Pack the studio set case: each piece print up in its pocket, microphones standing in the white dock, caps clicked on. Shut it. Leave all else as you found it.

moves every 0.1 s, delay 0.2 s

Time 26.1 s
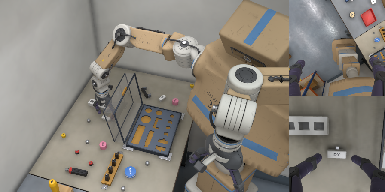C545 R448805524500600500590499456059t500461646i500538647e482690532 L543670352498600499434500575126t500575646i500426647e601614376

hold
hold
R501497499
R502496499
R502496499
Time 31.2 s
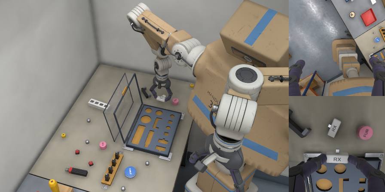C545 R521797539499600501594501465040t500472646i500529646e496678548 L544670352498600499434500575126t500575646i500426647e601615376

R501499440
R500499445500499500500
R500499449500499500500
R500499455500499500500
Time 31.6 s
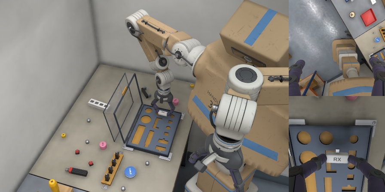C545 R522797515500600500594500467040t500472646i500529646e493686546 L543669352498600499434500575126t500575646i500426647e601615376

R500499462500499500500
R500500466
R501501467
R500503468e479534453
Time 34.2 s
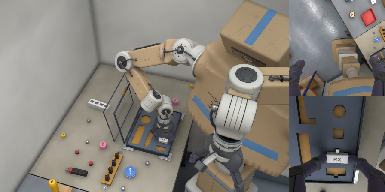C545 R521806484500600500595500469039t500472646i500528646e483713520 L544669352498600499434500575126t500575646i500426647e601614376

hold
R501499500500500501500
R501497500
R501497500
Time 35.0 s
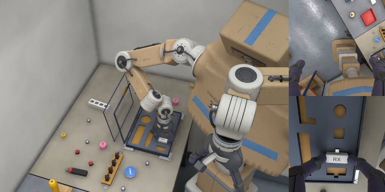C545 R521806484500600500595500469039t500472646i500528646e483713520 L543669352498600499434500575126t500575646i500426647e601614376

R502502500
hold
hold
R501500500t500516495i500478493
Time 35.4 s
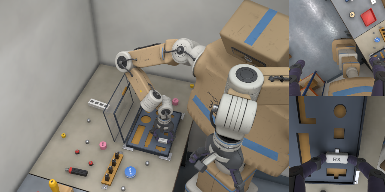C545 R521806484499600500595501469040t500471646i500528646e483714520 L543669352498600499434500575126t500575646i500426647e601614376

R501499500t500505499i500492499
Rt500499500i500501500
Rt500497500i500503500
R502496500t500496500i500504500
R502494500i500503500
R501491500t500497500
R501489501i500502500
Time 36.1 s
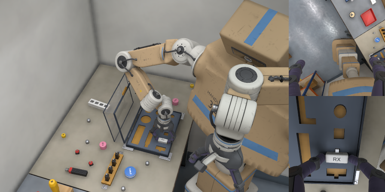C545 R521805484500600500595500469047t500467646i500531646e483713520 L543669352498600499434500575126t500575646i500426647e601614376

R501487506
R502486512
R502488519i500501501
R503491523500501500500
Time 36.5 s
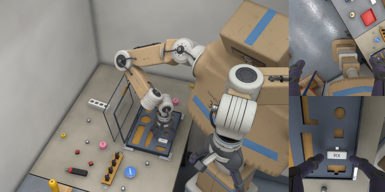C545 R521801485500600500595500469051t500465646i500533646e482710522 L543669352498600499434500575126t500575646i500426647e601614376

R503494526
R503496528500501500500
R502497530499501500500
R501497533499502500500
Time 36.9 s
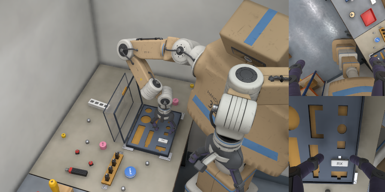C545 R522798495500600501595500468052t500465646i500534647e487701536 L543669352498600499434500575126t500575646i500426647e601614376

R501497538499503501500
R502498542498504501500
R502499548498505501500
R501499552498507501500
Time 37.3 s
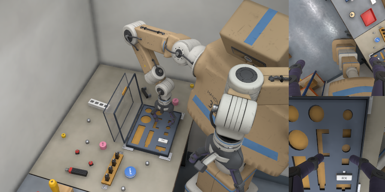C545 R522798510500600500594500465052t500465646i500534647e493688545 L543669352498600499434500575126t500575646i500426647e601614376

R501498557498508502500
R501498561498509502500
R498499564498510502500
R493499564498510501500
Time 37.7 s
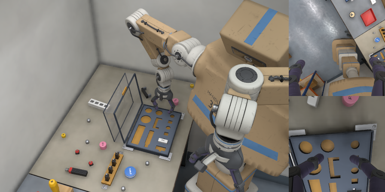C545 R522798532499600498590500456052t500465646i500534647e495680548 L543669352498600499434500575126t500575646i500426647e601614376

R484498560498510501500
R475498556498510502500
R464499548498510502500
R455499540499510502500
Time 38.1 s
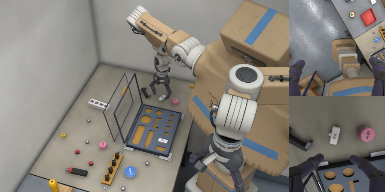C545 R517798557497600495582500443052t500465646i500534647e495680548 L544669352498600499434500575126t500575646i500426647e601614375

R447499532499510502500
R443498526499510502500
R441498520499510502500
R438498514500510502500
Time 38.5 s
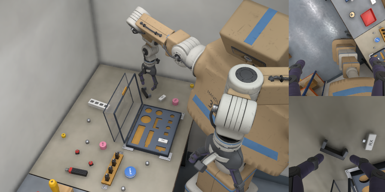C545 R497798573494600493573499432052t500465646i500534647e495682548 L543669352498600499434500575126t500575646i500426647e601614375

R438499504500511502500
R440499494499511502500
R446498482499510503500
R451498470500510503500
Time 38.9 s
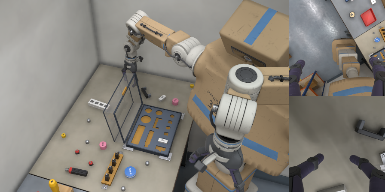C545 R471798577491599492562499422052t500465646i500534647e494686547 L543669352498600499434500575126t500575646i500426647e601614375

R460498457500510502500
R468498449500509502500
R474498444499509502500
R478498441499509502500
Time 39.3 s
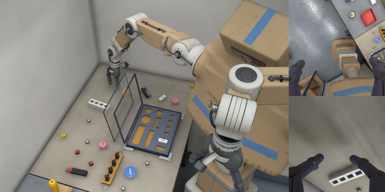C545 R452798563487599492551500414052t500465646i500534647e492684545 L543669352498600499434500575126t500575646i500426647e601614375

R480498439499510501500
R481498439500510501500
R480499437499510502500
R480499437499510502500
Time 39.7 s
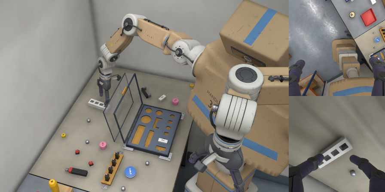C545 R442798539483598493538500408052t500465646i500534647e489685542 L543669352498600499434500575126t500575646i500426647e601614375

R480499437499510502500
R480498438500510502500
R480498438500509502500e479522465
R480498438500508502500
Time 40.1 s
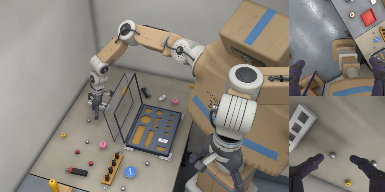C545 R433798514480598494525499403052t500465646i500534647e484694534 L543669352498600499434500575126t500575646i500426647e601614376

R480498440500506502500
R482500441500504501500
R483501446500503501500
R487504456
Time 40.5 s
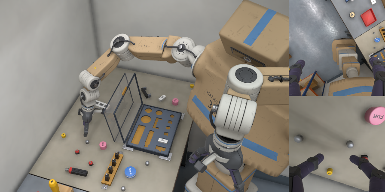C545 R424798488477597496515500401052t500465646i500534647e476702517 L543669352498600499434500575126t500575646i500426647e602614376

R492509471
R496511485
R499507495
hold
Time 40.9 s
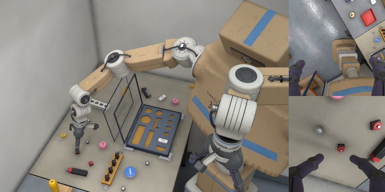C545 R419802472477597497513500401052t500465646i500534647e474706502 L543669352498600499434500575126t500575646i500426647e602614376

R502499500
hold
Rt500506500i500495500
R503503499500499501500t500510500
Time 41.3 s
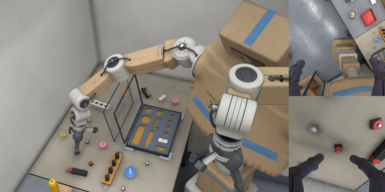C545 R418803472477597497513500401052t500465646i500534647e474707501 L543669352498600499434500575126t500575646i500426647e602614376

R503508499500498501500t500505500i500495500
R503511499t500505500i500494500
R502511499i500494500
R502508500t500506499i500493498
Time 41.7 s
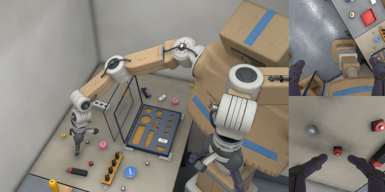C545 R419807471476597496515500401039t500473646i500528647e474709499 L543669352498600499434500575126t500575646i500426647e602614376

R502505500t500501500i500498500
R502502501
hold
hold
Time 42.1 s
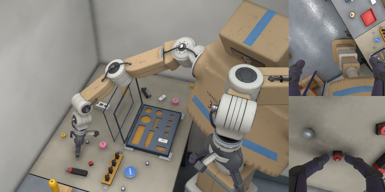C545 R418810471476597496515500401031t500476646i500524647e475711497 L543669352498600499434500575126t500575646i500426647e602614376

hold
hold
hold
R503497499
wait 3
Rt500505500i500494500
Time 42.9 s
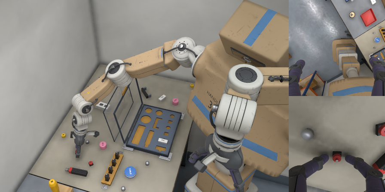C545 R419810471476597496515500401032t500476646i500524647e475711497 L543669352498600499434500575126t500575646i500426647e602614376

hold
Rt500505500i500494500
Rt500505500i500494500
Rt500505500i500494500
Rt500505500i500494500
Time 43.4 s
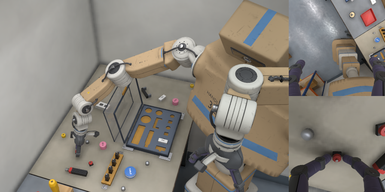C545 R419810471476597496515500401020t500482646i500518647e475711497 L543669352498600499434500575126t500575646i500426647e602614376

Rt500503500i500494500
Rt500503499i500494498
Rt500507497i500489495
Rt500510495i500485492
R502491501i500486493
R503479501500499500500t500511496i500485494
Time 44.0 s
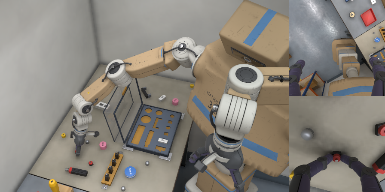C545 R419810471476597496515500401013t500485646i500514647e475711497 L543669352498600499434500575126t500575646i500426647e602614376

R507470512500497500500
R515468528500494500500
R522476544500490500500
R527486554500485500500
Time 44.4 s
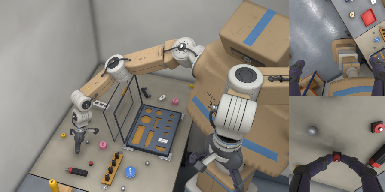C545 R420802474476597496517500402012t500485646i500514647e475705510 L543669352498600499434500575126t500575646i500426647e602614376

R529493559500481499500
R529497559500480499500
R529498559500479499500
R529498559499479500500
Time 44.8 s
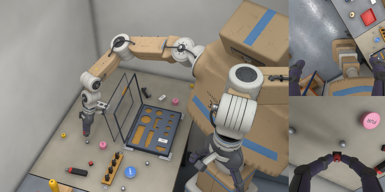C545 R430797495477597491538501408012t500486646i500514647e482695532 L544669352498600499434500575126t500575646i500426647e602614376

R529498561499479500500
R528498559500480500500
R529498560500480500500
R528498558500480500500
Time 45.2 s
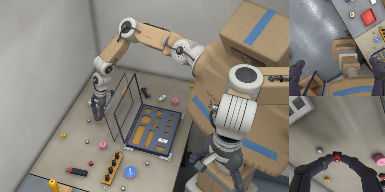C545 R441797520481597485563500423012t500486646i500514647e490684543 L544669352498600499434500575126t500575646i500426647e601614376

R529498558500479500500
R527498555500481500500
R527498551500483500500
R528499546500484500500
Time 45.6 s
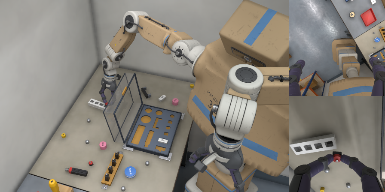C545 R453797543486597480583500444012t500486646i500514647e493680546 L543669352498600499434500575126t500575646i500426647e601614376

R530499539500487500500
R533498534500489501500
R540498524499491501500
R549498511499494500500
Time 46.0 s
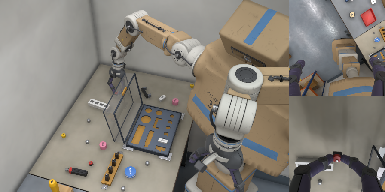C545 R464797562491597478593500463012t500486646i500514647e494685546 L543669352498600499434500575126t500575646i500426647e601615376

R556498499
R560498488500499500500
R560498479
R558498471
